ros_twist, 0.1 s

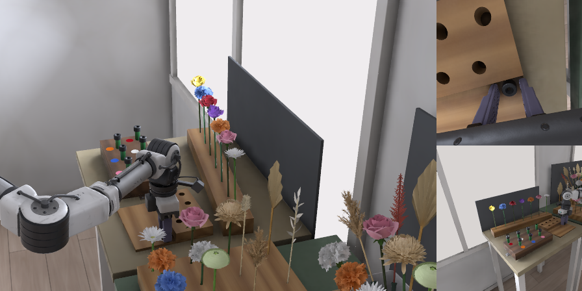R 737 17 23, 0 0 -100, 19 -98 0, 32. Camera 679 -1294 927, 13 88 -45, 99 -14 1

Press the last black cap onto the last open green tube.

twist: {linear: {x: 0.000, y: -0.001, z: -0.004}, angular: {x: 0.00, y: 0.00, z: 0.00}}
gripper: {position: 0.032}
